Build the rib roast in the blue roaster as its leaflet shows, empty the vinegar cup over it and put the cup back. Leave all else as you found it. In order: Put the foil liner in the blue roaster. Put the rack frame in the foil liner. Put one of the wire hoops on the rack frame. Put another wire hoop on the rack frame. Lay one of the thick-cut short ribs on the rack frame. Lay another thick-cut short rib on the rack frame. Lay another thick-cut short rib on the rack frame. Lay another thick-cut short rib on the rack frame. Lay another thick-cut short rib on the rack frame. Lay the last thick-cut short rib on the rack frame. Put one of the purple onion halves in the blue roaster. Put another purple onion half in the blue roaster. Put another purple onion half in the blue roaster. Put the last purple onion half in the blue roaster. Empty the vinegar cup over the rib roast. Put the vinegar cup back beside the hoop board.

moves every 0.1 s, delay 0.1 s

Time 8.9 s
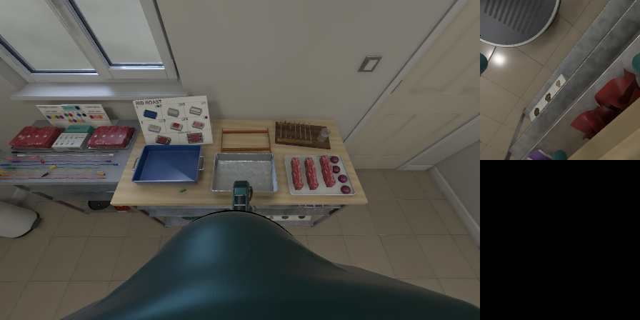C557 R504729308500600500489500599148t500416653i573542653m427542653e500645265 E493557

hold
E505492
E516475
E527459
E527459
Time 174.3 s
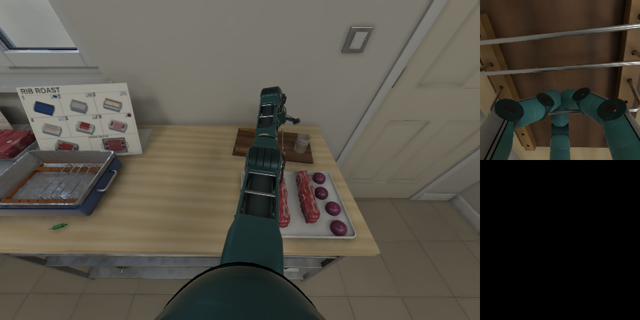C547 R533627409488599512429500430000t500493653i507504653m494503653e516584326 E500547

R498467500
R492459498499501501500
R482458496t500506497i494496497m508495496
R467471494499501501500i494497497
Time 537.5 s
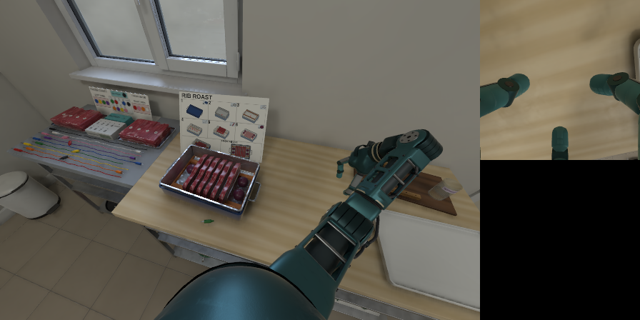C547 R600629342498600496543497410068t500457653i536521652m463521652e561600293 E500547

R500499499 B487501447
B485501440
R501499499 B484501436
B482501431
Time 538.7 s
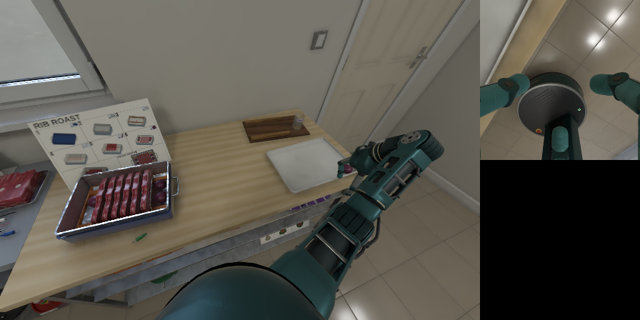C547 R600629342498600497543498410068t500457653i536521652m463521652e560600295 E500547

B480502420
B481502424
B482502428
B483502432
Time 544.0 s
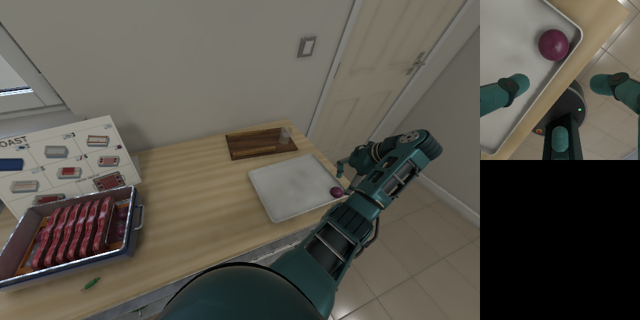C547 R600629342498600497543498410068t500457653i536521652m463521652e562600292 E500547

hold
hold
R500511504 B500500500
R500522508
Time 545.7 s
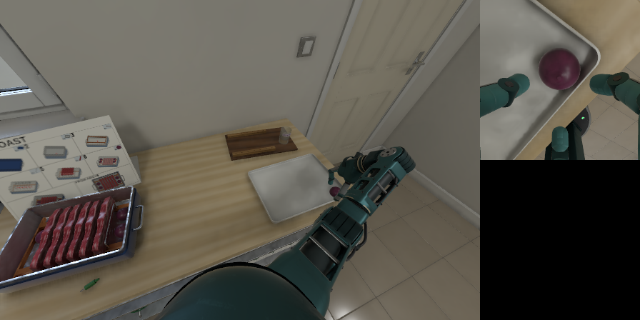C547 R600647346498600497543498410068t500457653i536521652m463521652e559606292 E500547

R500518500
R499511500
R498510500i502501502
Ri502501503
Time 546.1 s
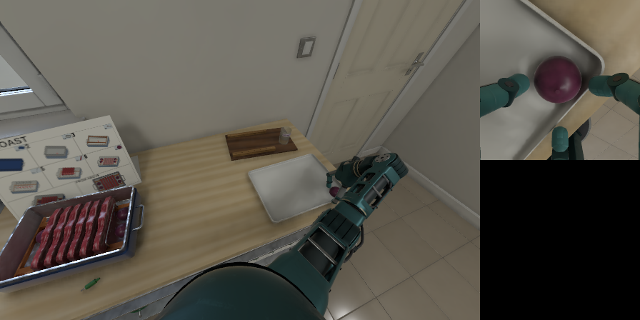C547 R601652347499600498542498409067t500457653i535520650m463521652e559607292 E500547

R498509500499500502500
Ri504502504
hold
R498507499i505503504
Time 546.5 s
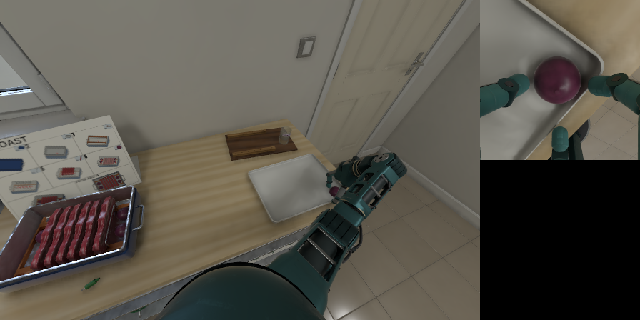C547 R601652347501600498542498409067t500457653i534520651m463521652e558608292 E500547

R498494499
R499479499i505503503
R500468500i502501501
R500468500i498499499
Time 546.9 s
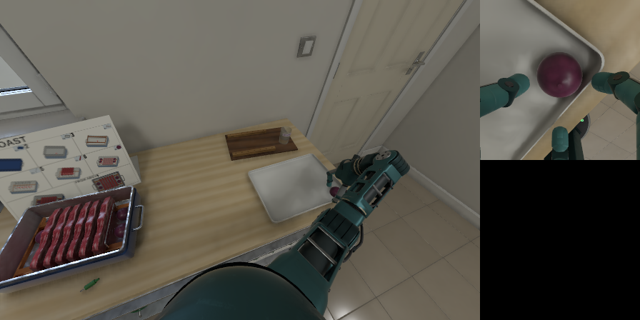C547 R600648346499600497542498409070t500457653i539523655m463521652e558607291 E500547

R499480499i497499498
hold
hold
hold
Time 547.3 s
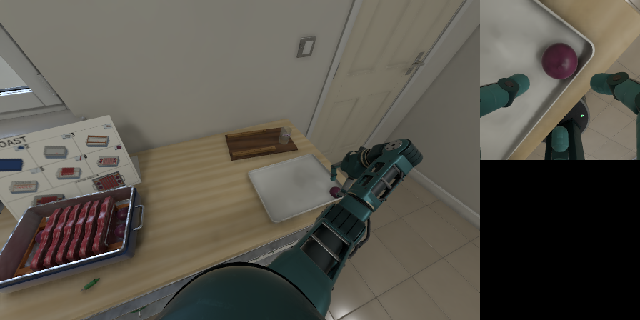C547 R600639346499600497542498409069t500457653i537521653m463521652e560603293 E500547

R502500505500507500500t500503500i497498500m502499500
R503500509501514499500t500509500i492495500m507496500
R504500512501518499500t500512500i489494500m510494500
R506501514502521499500t500511500i491495500m510494500
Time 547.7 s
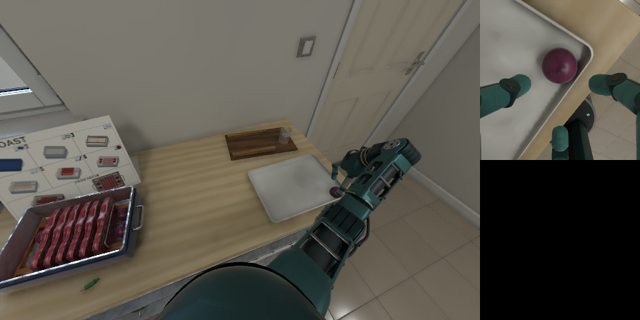C547 R600639348498600498533498406063t500460653i534520653m465520652e559603293 E500547

R507500515503521499500t500506500m504497500
R506501514503520499500t500503500i497498500m504498500
R504500512503517499500t500504498i494497498m505497498
R503500509502513499500t500501500i499500500m502499500
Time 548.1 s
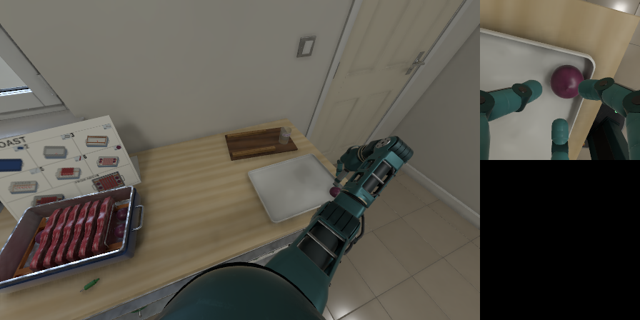C547 R603640354499600501503501400043t500471653i525515653m473515652e558604295 E500547

R502500505502507499500
R501500502501502499500
R500500500
hold
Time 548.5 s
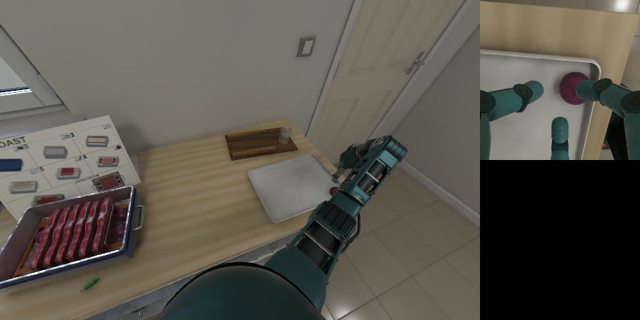C547 R604640357500600504491504400040t500472653i524514653m475514652e557605295 E500547

hold
hold
R499500499
hold
R499500500
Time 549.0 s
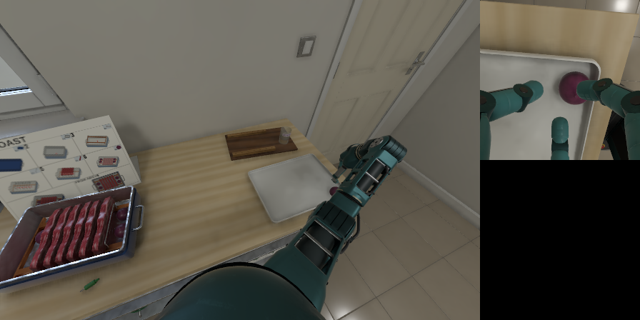C547 R604640357501600504491504400040t500472653i524514653m475514652e556605295 E500547

hold
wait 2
R498509491498500500500
R497517483497500500500
R497520483
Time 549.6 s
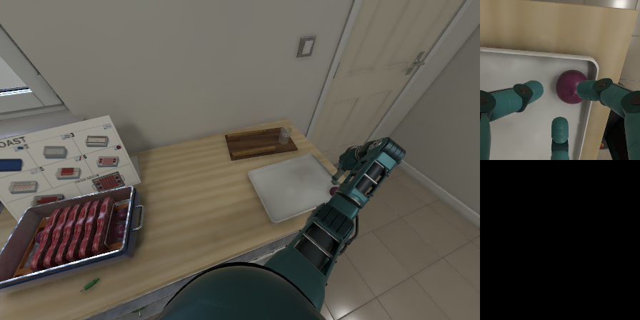C547 R603642354500600502491502400040t500472653i524514653m475514652e556606294 E500547

R498517489498499500500
R498517494
R498515498
R495510501
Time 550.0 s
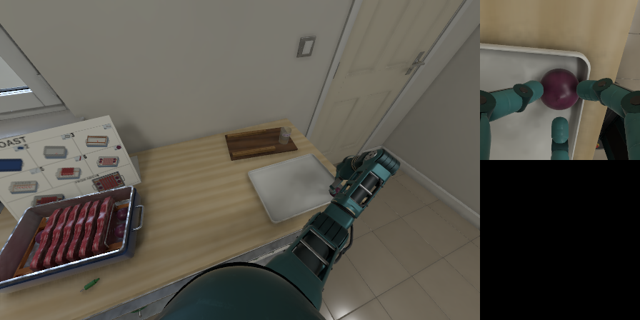C547 R602650350500600500492500400040t500472653i524514653m475514652e554612291 E500547

R491503503
R489500503
R488500503
R488500504
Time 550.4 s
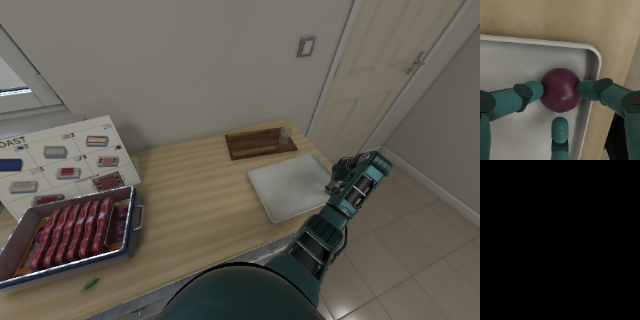C547 R599651351501600500492500400040t500472653i524514653m475514652e552615291 E500547

R489500504
R493500502
hold
hold
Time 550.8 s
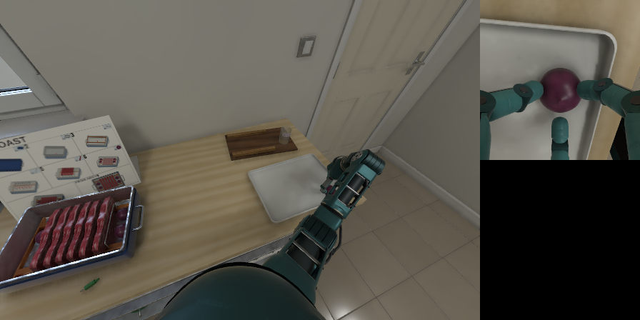C547 R595651352501600500492500400040t500472653i525514653m475514652e549617291 E500547

hold
R502498500t500495500i505503500m496502500
R503497500t500489500i509505500m491505500
R502497501501500500500t500487500i511507500m489506500
R501497503
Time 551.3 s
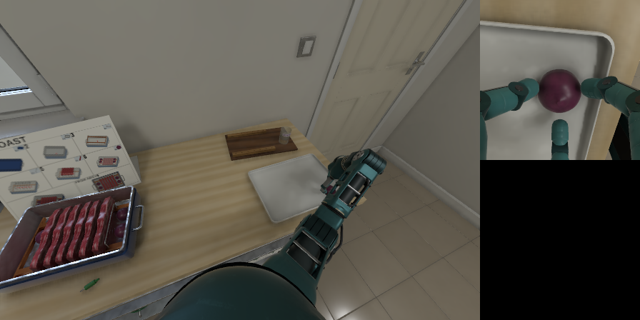C547 R596651352500600500492500400053t500465653i530517653m470517653e550616292 E500547

R501497505501501500500m495503500
R501497506501500500500
R501497505501500500500
R501497505502500500500
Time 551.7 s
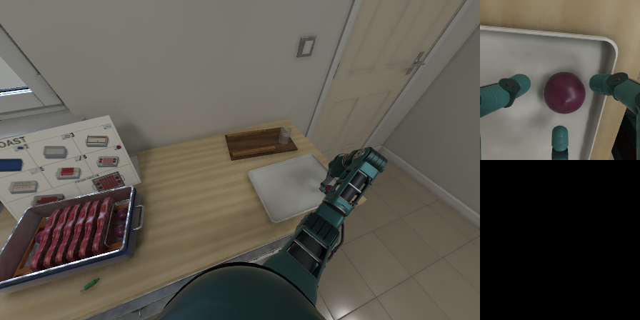C547 R596649354500600501492501400067t500458653i536521653m464521653e550615292 E500547

R501497505
R501497504501500500500
R500498503
hold
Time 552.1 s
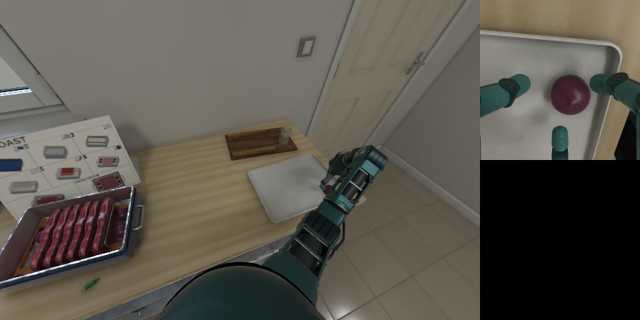C547 R597648356500600503492503400067t500458653i536521653m463521653e551614293 E500547

hold
hold
R500506501
R500513502
R499516501
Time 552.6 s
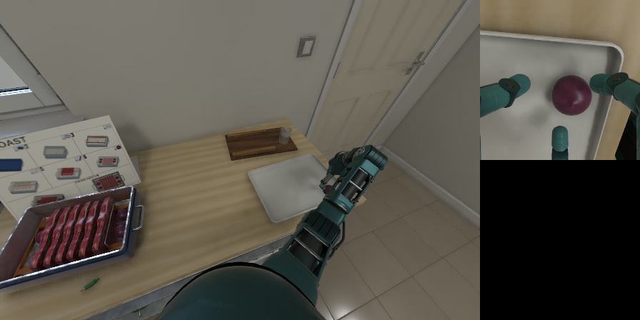C547 R597649357500600503492503400067t500458653i536521653m463521653e551614293 E500547

R499514500
R500508500
hold
R500501500
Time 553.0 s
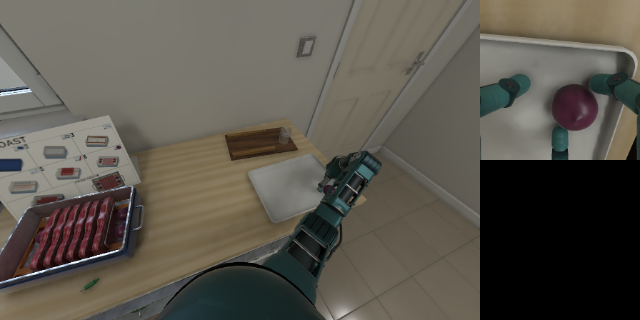C547 R596654357500600503492503400067t500458653i536521653m463521653e550615293 E500547

hold
Rt500503500i497498500m503499500
Rt500509500i492496500m507496500
R500502500t500512500i490494500m510494500
R500503500501500500500t500503499i496498499m504498499
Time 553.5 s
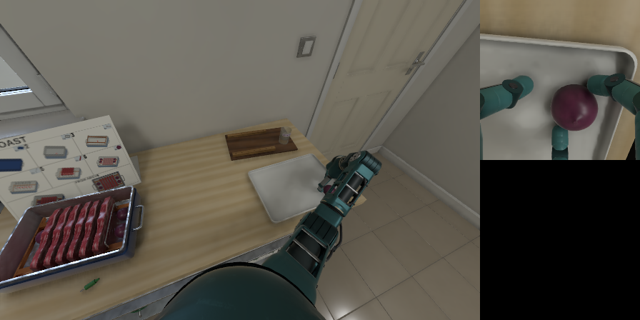C547 R596654357500600503492503400058t500464653i533519653m467519653e550615293 E500547

Rt500504498i493496498m507496498
R500504500t500505497i489494496m511494496
R500504501t500507498
Ri489494497m511494497
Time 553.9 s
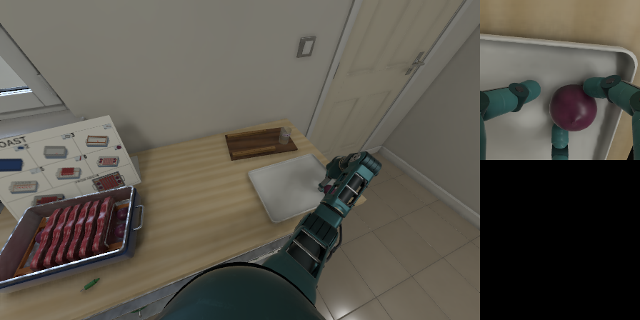C547 R596655357501600504492504400050t500471650i530517652m469518652e550616293 E500547

R500503501
R500502501
R500499500
R500489500
R500478500
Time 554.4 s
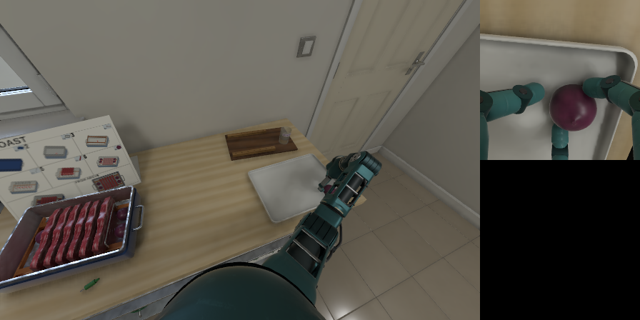C547 R596655357500600504492504400047t500474650i530517652m469518652e550615293 E500547

R500472500
R500475500
R500485500
R500495500
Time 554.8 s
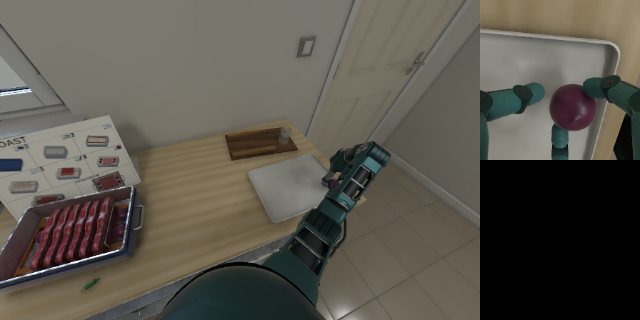C547 R597644357501600504492504400047t500474650i530517652m469518652e551613294 E500547

hold
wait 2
Rt500490503
Rt500492502i494496498m506496498
Rt500492501
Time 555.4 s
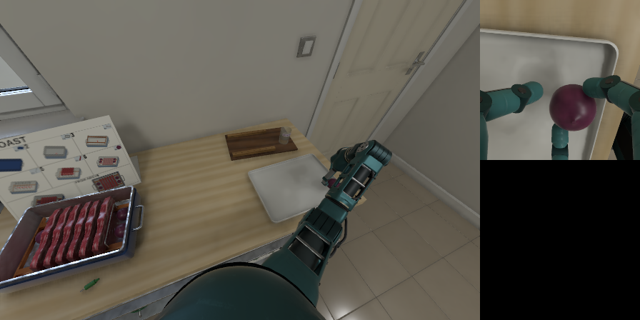C547 R596644357500600504492504400051t500469651i530517652m469518652e551612294 E500547

Rt500492501
Rt500492501
Rt500492501
Rt500491501i494497499m506497499
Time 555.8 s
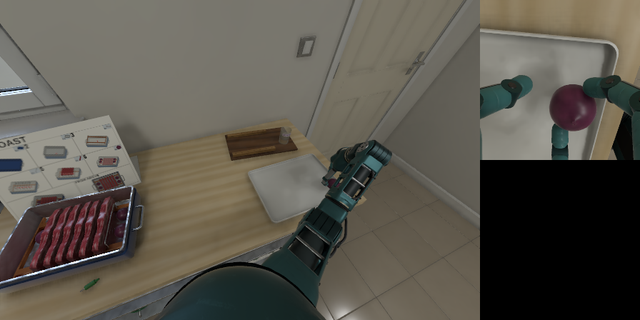C547 R596644357500600504492504400058t500459653i530517652m469518652e551612294 E500547

Rt500491501
Rt500491500
Rt500491500
Rt500491500
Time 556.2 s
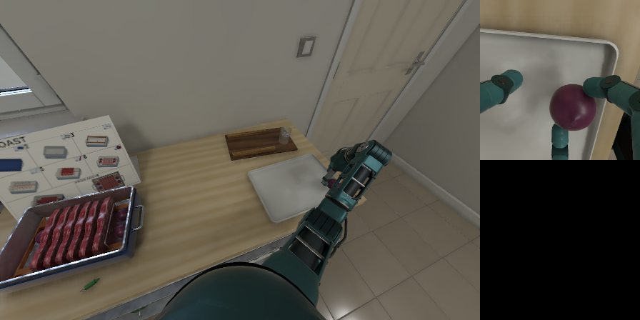C547 R596644357500600504492504400065t500449654i530517652m469518652e551612294 E500547

hold
R499497500t500471494
R498484501t500471493
R495469502500499500500t500472492
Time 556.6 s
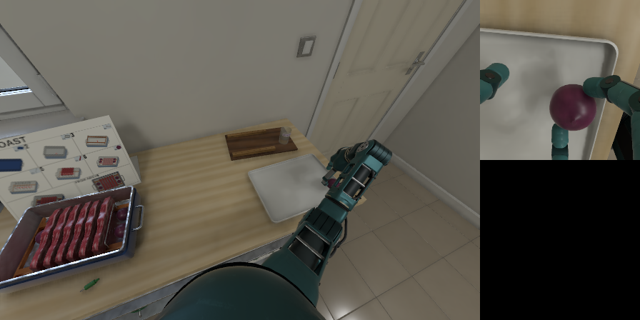C547 R596643357500600504492504400078t500428652i530517652m469518652e551612294 E500547

R481466505499496500500t500481493
R464473508499493501500t500487495
R453485511498491502500t500489496
R449495512498490502500
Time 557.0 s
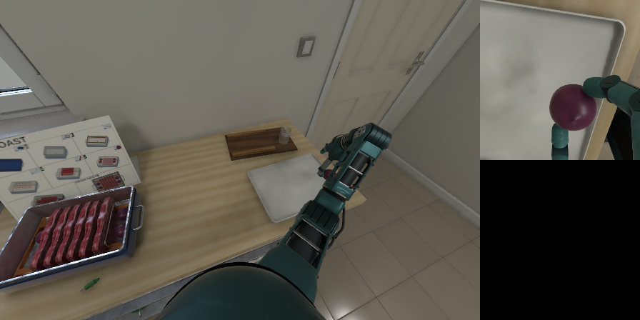C547 R586630360500600503499503400095t500403643i530517652m469518652e550609298 E500547

R448500511498490502500
R448500510498489502500
R447499510498489502500
R447499510498490502500
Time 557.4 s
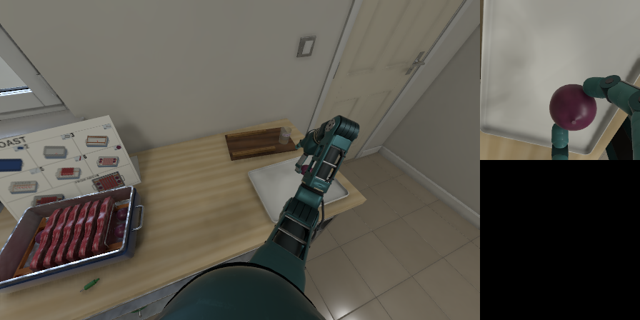C547 R563629364497600500515501401099t500398641i530517652m469518652e540613303 E500547

R447499510498490502500
R447499509498490502500
R447500508498490502500
R447500508498490502500
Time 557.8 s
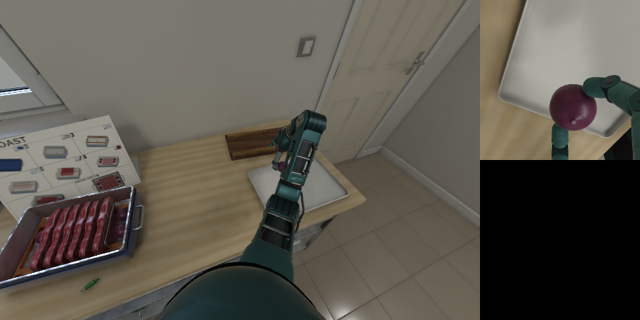C547 R540629368495600497529498404099t500398641i530517652m469518652e530615307 E500547

R447499507499489502500
R447499507498489501500
R447499506498490501500
R446499506498490501500
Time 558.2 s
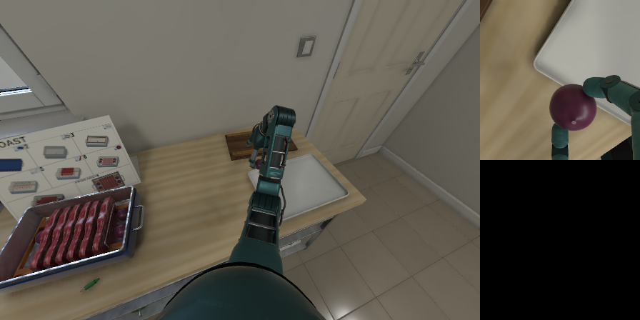C547 R517629371495600493544496410099t500398641i530517652m469518652e518615311 E500547

R446499505498490502500
R447499504498490501500
R447499503498490501500
R446499503498490501500
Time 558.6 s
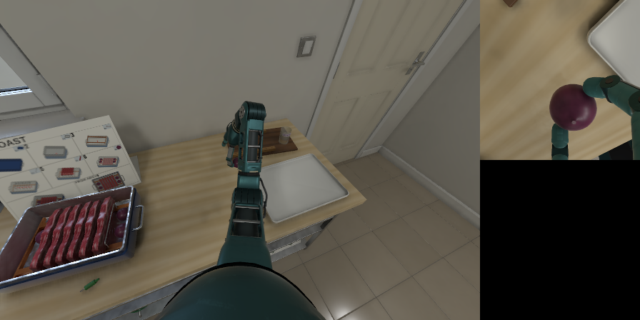C547 R497629373494599490556494417099t500398641i530517652m469518652e506613314 E500547

R447499502498490501500
R446499502498490501500
R446499502499490501500
R446499501499490501500
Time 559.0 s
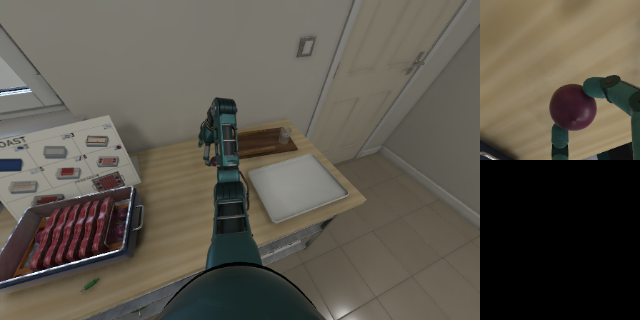C547 R471629374496599485569492428099t500398641i530517652m469518652e494609316 E500547

R447499500498490500500
R447499499498489500500
R447499499498489501500
R449499499499490501500
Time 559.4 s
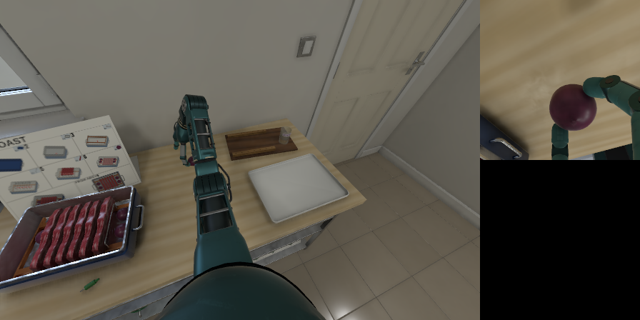C547 R448628374498598481580490440099t500398641i530517652m469518652e481602318 E500547

R457499499499492500500
R468499499499494500500
R483499499
hold
